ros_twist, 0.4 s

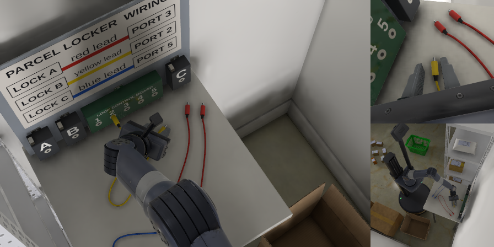R 695 53 883, 49 -50 -71, -71 -70 1, 30. Camera 114 162 2192, 40 -12 -91, -31 -95 -1

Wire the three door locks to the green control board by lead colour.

twist: {linear: {x: 0.000, y: 0.000, z: -0.035}, angular: {x: 0.00, y: 0.00, z: 0.00}}
gripper: {position: 0.030}
